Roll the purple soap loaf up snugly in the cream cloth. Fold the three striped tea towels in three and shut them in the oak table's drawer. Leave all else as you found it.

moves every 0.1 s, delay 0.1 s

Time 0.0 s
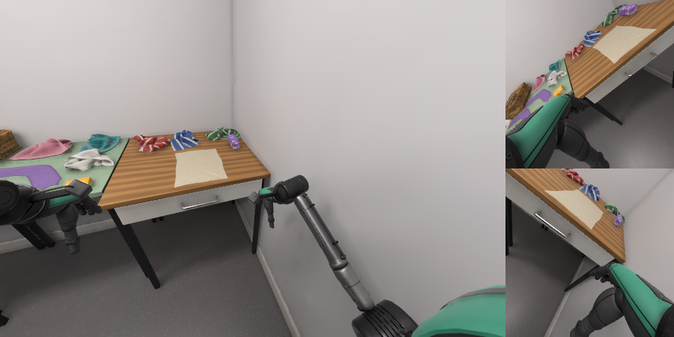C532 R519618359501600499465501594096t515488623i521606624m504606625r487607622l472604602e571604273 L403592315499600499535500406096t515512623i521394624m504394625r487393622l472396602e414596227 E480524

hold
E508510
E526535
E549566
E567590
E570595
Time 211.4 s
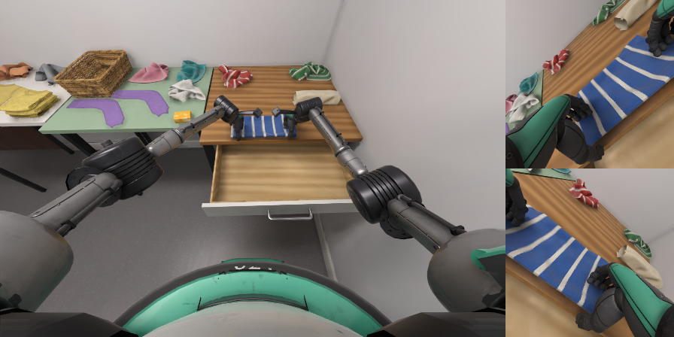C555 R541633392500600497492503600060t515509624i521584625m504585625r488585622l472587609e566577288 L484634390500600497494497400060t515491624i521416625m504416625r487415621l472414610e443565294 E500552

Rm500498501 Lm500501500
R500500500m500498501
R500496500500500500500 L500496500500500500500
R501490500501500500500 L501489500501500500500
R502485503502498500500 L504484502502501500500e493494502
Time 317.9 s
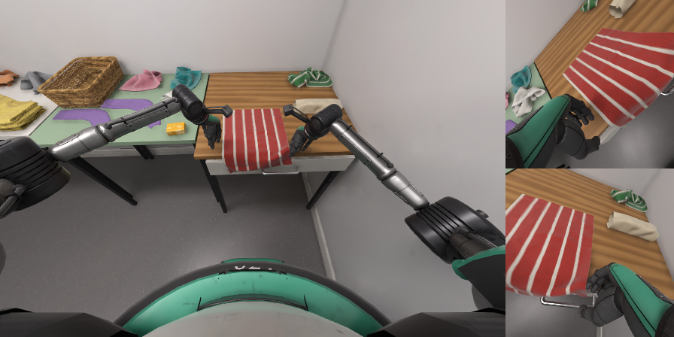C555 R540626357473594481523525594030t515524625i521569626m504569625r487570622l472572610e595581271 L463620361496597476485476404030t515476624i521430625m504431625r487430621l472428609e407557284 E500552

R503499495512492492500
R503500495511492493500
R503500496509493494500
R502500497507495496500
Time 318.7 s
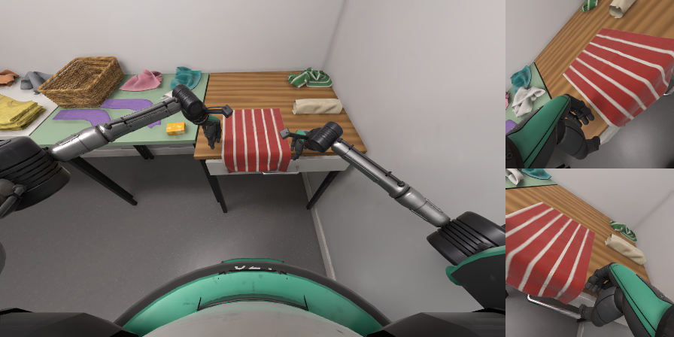C555 R542626355489599501508500600030t515524625i521569626m504569625r487570622l472572610e601580265 L463620361496597476485476404030t515476624i521430625m504431625r487430621l472428609e407557284 E500552

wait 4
R500500499501500499500 L506500503501499500500t500507500i500493500m500493500r500493500l500493500
R499501498503499499500 L513501507502499500500t500508500i500492500m500492500r500492500l500492500
R499503496505498499500 L522503511504498499500
R499503494506497499500e507498492 L528503514505497499500
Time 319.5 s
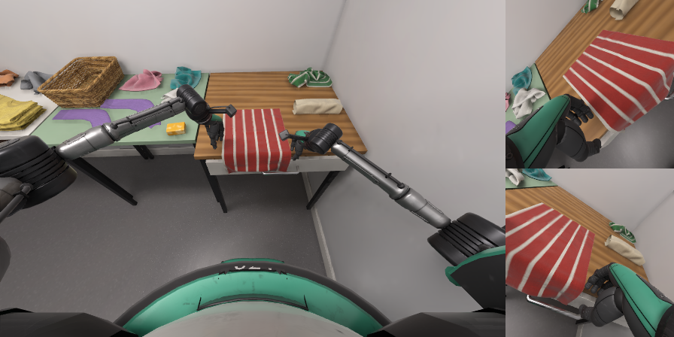C555 R542626355490599504507497600030t515524625i521569626m504569625r487570622l472572610e602580264 L467620363496597478485478404042t514482624i521424625m504424625r487424621l472422609e409557285 E500552

R499503493507497499500 L531504516505497499500
R498503494507497499500 L531503516505497500500
R498504494507497499500 L531505516505497500500
R498503494507497499500 L531504516505497499500
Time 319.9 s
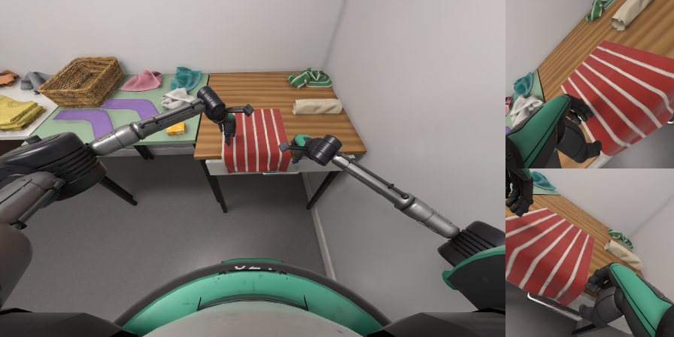C555 R541627353491599513503487599030t515524625i521569626m504569625r487570622l472572610e604580260 L479622370498599484490484402046t514484624i521423625m504423625r487422621l472420609e419559290 E500552

R498503493507497499500 L530504516506497499500
R498503494506497499500 L530504515506497499500
R497506493506497498500 L529505514505497499500
R496509492507498497500 L526508513505496500500
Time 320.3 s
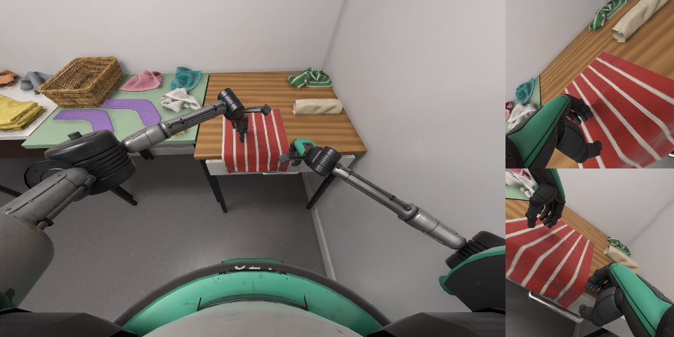C555 R541629351492597522498478598030t515524625i521569626m504569625r487570622l472572610e606581256 L491624377499600491494491401046t514484624i521423625m504423625r487422621l472420609e431561294 E500552

R494512492507499497500 L523511512505495500500
R493513492507500496500 L521512511505495500500
R494514492506501496500 L517513509505496499500
R495512493506501497500 L512512507
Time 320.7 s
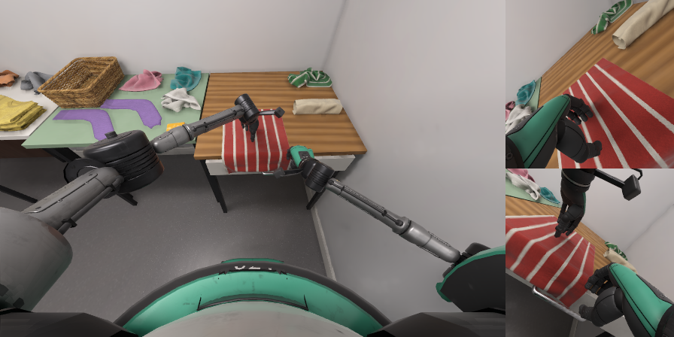C555 R539634348497595531496468595030t515524625i521569626m504569625r487570622l472572610e604584252 L501628382500600498500498400046t514484624i521423625m504423625r487422621l472420609e444562296 E500552

R496511495505500499500 L506512504502499500500
R496510497504500500500 L503510502
R497507498503500500500 L500509500
R498505498502500500500 L500506501
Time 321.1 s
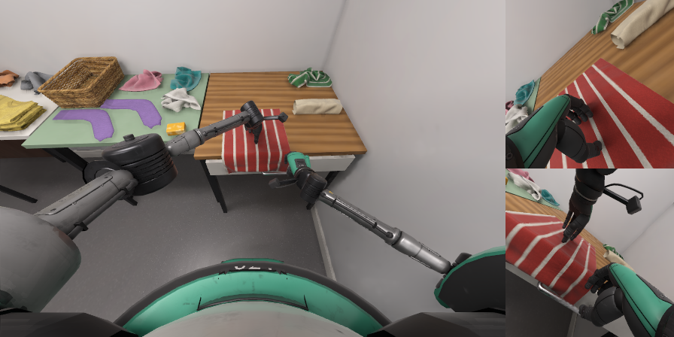C555 R537638346498593538495462593030t515524625i521569626m504569625r487570622l472572610e602588248 L503633384500600500501500400046t514484624i521423625m504423625r487422621l472420609e451563295 E500552

hold
hold
hold
L499501499
hold
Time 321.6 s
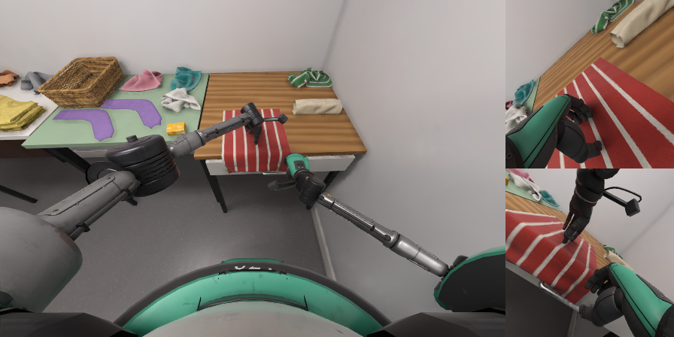C555 R537639346498592539495461592030t515524625i521569626m504569625r487570622l472572610e601589247 L503635384500600500501500400046t514484624i521423625m504423625r487422621l472420609e452564295 E500552

L500501500
L500501500
Lt501500501m500500501
Li500500501
R500500500 Lm500499501
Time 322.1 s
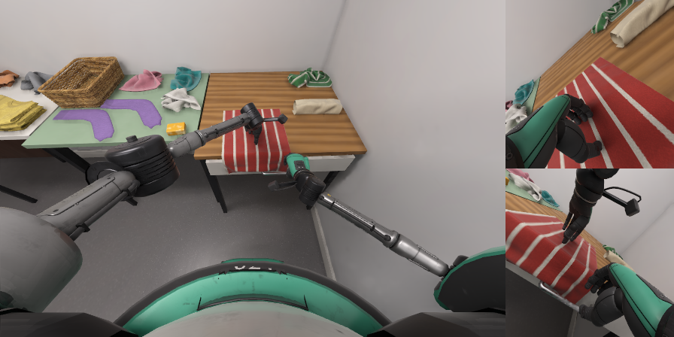C555 R537639346498592539495461592030t515524625i521569626m504569625r487570622l472572610e601589247 L503635384500600500501500400046t515484624i521423625m504423625r487422621l472420609e452564295 E500552

L500502502
L500502505
L500502509e513493503
L499502512i500499499e517490503
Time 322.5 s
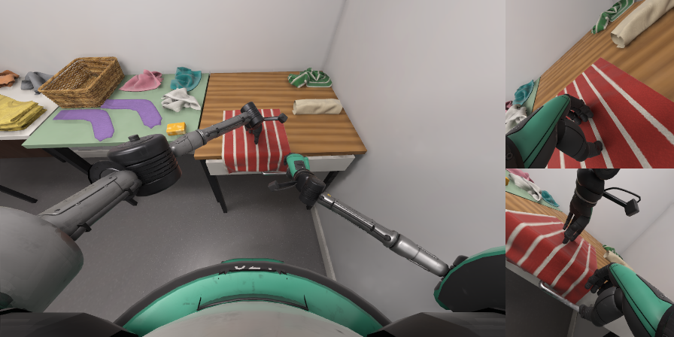C555 R537639346498592539495461592030t515524625i521569626m504569625r487570622l472572610e601589247 L503634385500600500501500400046t515484625i521424626m504423625r487422621l472420609e453563295 E500552

L499502514501500500500e520491501
L499502513502500500500i501499499e519494500
L499501513506501500500i500499500e509498500
L499500512510502500500t500497500m500498500e499502500
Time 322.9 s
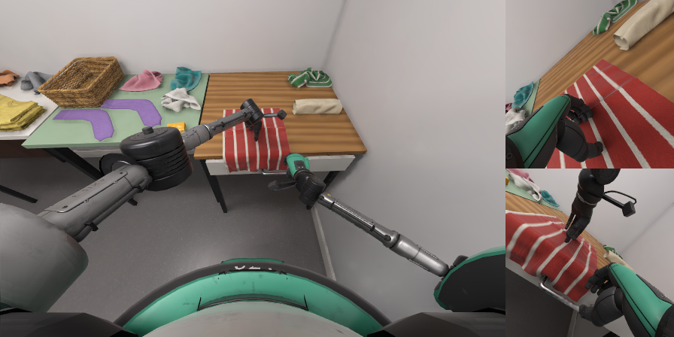C555 R537639346498592539495461592030t515524625i521569626m504569625r487570622l472572610e601588247 L503634390500600502501502400048t515486625i521423625m504423626r487422621l472420609e460560296 E500552

L499499512511503500500i500500501m500499500e495504499
L499500512511503500500t500496499m500500499
L499500510510502500500t500496499
L499501507507501500500m500501500
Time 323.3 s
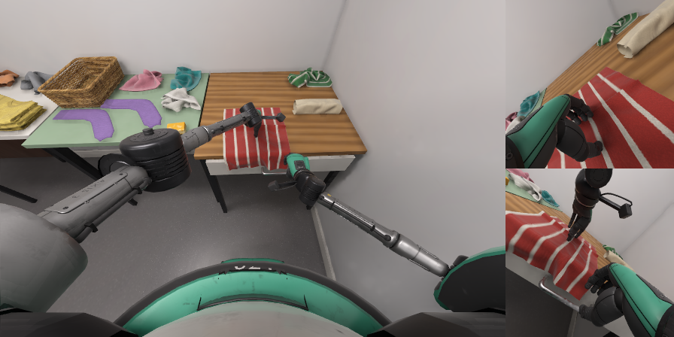C555 R537639346498592539495461592030t515524625i521569626m504569625r487570622l472572610e601588247 L503633396500599516497516401046t515484624i521423626m504422625r487422621l472420609e460560296 E500552

L500501504504501499500
hold
hold
Lt500500501
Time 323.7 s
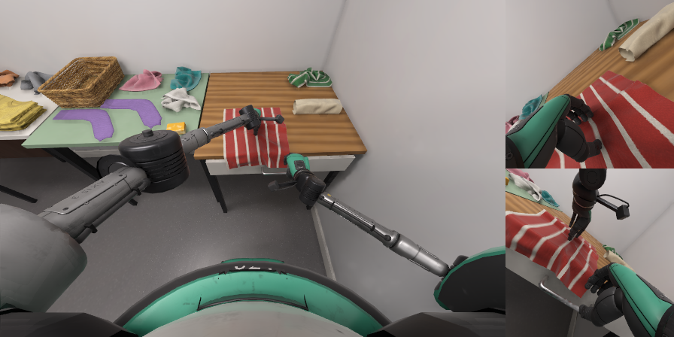C555 R537639346498592539495461592030t515524625i521569626m504569625r487570622l472572610e601588247 L503633397501598520496520402044t515482624i521423626m504423625r487422621l472420609e459561296 E500552

hold
Lt500501501
Lt500501500
Lt500502500
hold
Re492508490 Lt500502500
Re485514482
R500500500e480517479 Lt500503500
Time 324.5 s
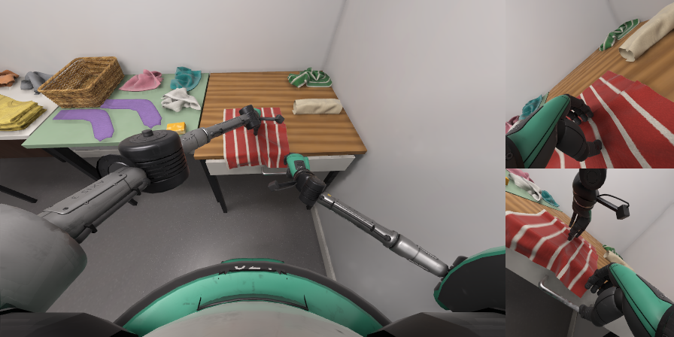C555 R537639346498592539495461592030t515524625i521569626m504569625r487570622l472572610e600589246 L503633397501598520496520402044t515482624i521423626m504423625r487422621l472420609e459561295 E500552

R500499501501500500500e479515480
Re484511485
hold
R501500500
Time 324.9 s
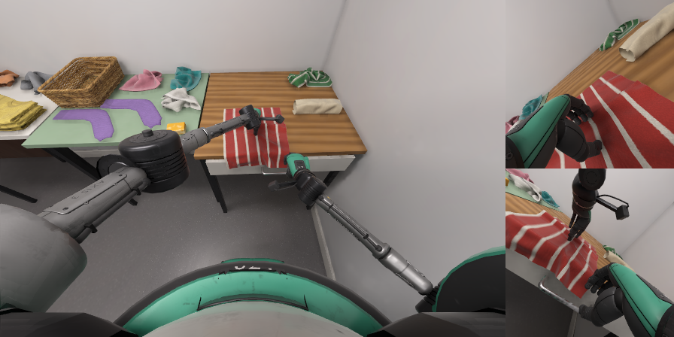C555 R537639346498592539495461592030t515524625i521569626m504569625r487570622l472572610e592595238 L503633397501598520496520402045t515483624i521423626m504423625r487422621l472420609e459561296 E500552

Lt500504501
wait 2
R499504501 Lt500504500
R497508502
R495513503501500500500
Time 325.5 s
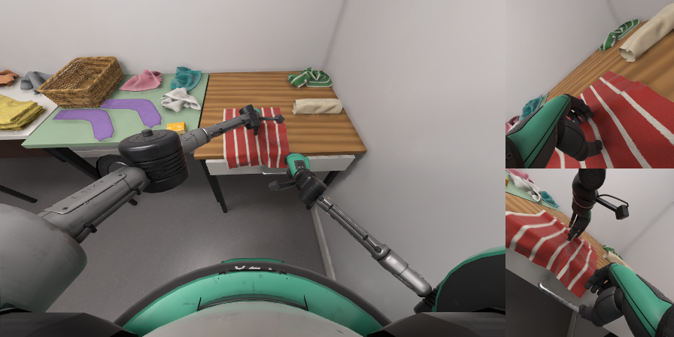C555 R537639346498592539495461592030t515524625i521569626m504569625r487570622l472572610e592596238 L503633397501598520496520402045t515483625i521423626m504423625r487422621l472420609e459561296 E500552

R494517503502500500500 Lt500504500
R494520504502500500500
R494519505502500500500
R496516507 Lt500504500
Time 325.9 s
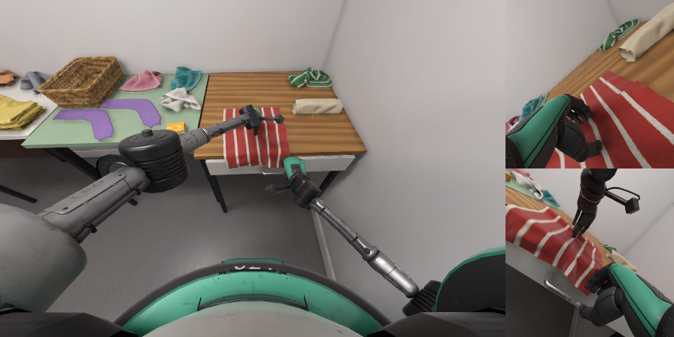C555 R535646347498591541495459591030t515524625i521569626m504569625r487570622l472572610e587598237 L503633397501598520496520402045t515483624i521423626m504423625r487422621l472420609e459561296 E500552

R499514508501500500500
R501512507
R500512505
R500511503
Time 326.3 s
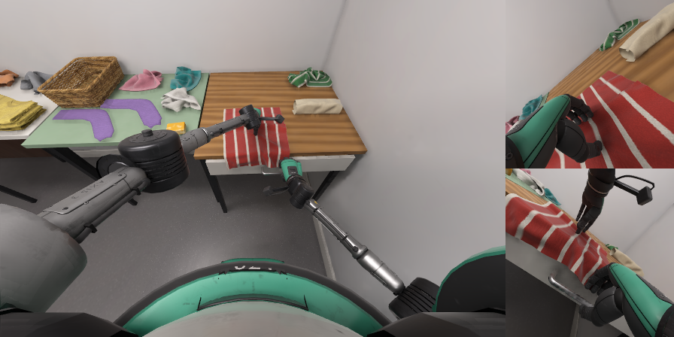C555 R534652350498591542495458590030t515524625i521569626m504569625r487570622l472572610e583599239 L503633397501598520496520402046t515484624i521423626m504423625r487422621l472420609e459561295 E500552

R500511502 Lt500504501
R500511502
R501512502 Lt500503501
R501510503m500503501
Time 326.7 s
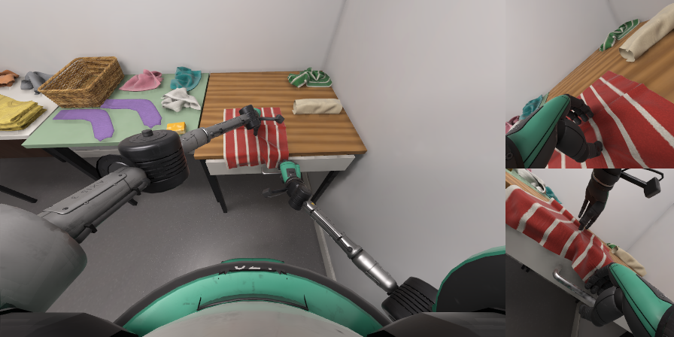C555 R533656351498590543495457590029t515524625i521569626m504568625r487570622l472572610e580600239 L503633397501598520496520402047t515485624i521423626m504423625r487422621l472420609e459561296 E500552

R501508503 Lt500502500
R500505503
R501504502m500504501 Lt500501500
Rm500504501
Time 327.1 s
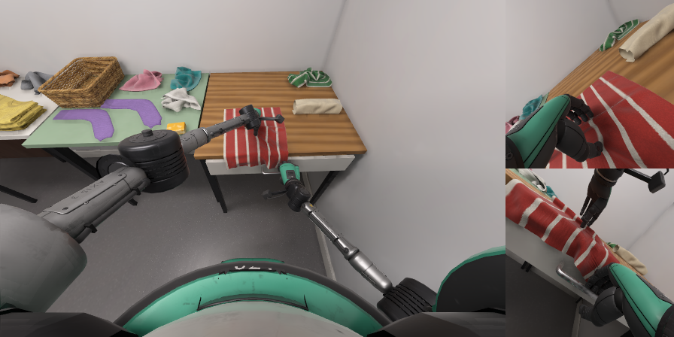C555 R533659351498590543495457590029t515524625i521569626m504567625r487570622l472572610e578601239 L503633397501598520496520402047t515485625i521423626m504423625r487422621l472420609e459561296 E500552

Rm500505501
R501502503 Lt499500500
R501502504t500506500i500494500m500496501r500494500l500495500
R501501506m500496500
R501501506t500506500i500494500m500495500r500494500l500495500 Lt500499500
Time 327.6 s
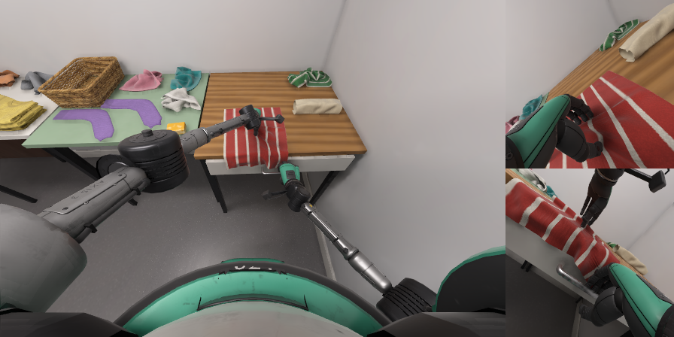C555 R534659351498590544495456590028t515525625i521568626m504567625r487569622l472571610e578601239 L503633397501598520496520402047t515485625i521423626m504423625r487422621l472420609e459561296 E500552

Rt500505500i500494500m500494500r500494499l500494499
Rt500505500i500494500r500494500l500494500 Lt500499500
Rt500505500i500494500m500495500r500494500l500494500
R500501502t500505500i500494500m500495500r500495500l500495500 Lt500498500
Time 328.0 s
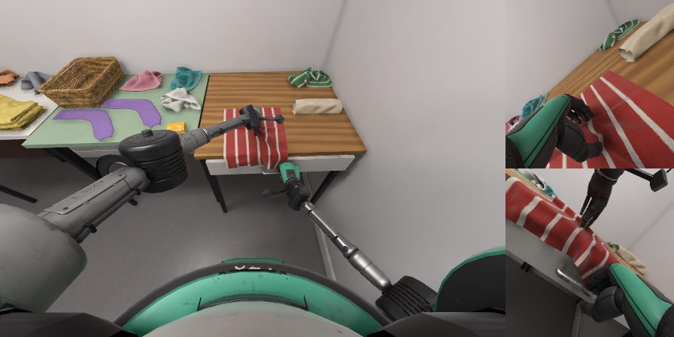C555 R534659352498590543495457590012t515532625i521560626m504559626r487561622l472563609e578601240 L503633397501598520496520402047t515485625i521423626m504423626r487422621l472420609e459561296 E500552

Rt500506500i500494500m500495500r500494500l500496500
Rt500506500i500493500m500495500r500494500l501500500
Rt500506500i500493499m500495500r500494500 Lt500498500
Rt500507500i500498499m500495500r500494500 Lt500498500
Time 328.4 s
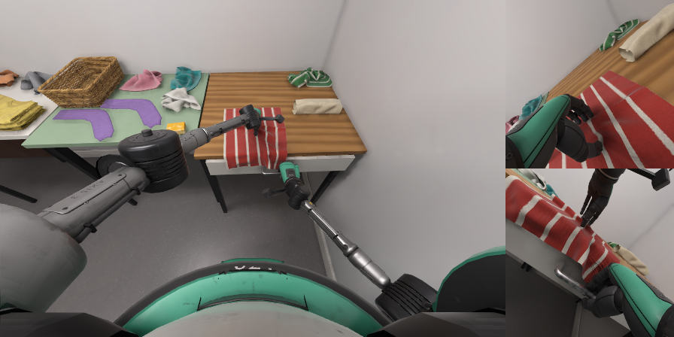C555 R534659352498590543495457590000t515539625i521554626m504553626r487554622l472560610e578601240 L503633397501598520496520402046t515484624i521423626m504423626r487422621l472420609e458561296 E500552

Rt500502500m500495500r500499499
Rt502518493i498486495m500497498r501496498l500499499
Rt504533482i497477490m500494495r501494497l500498499
R500501496t506543473i497471486m501492493r501494497
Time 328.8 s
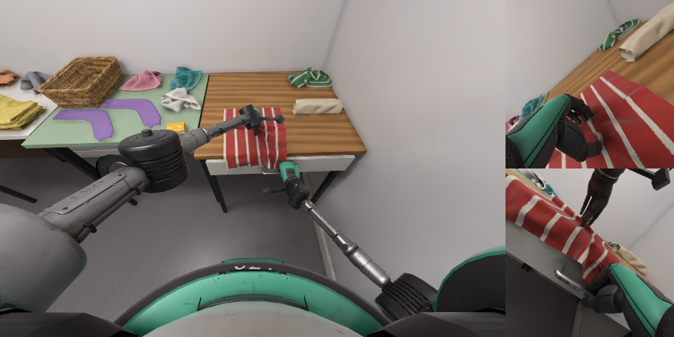C555 R534659353498591542495458590000t515540626i522555627m504548626r487551622l473560609e578601241 L503633397501598520496520402046t515484624i521423626m504423626r487422621l472420609e459561296 E500552

R500500493r501494497
R500499490t505539477r502493497l500498500e506499493
R500499485t504537477
R500498480t505539476r501495498l500498500
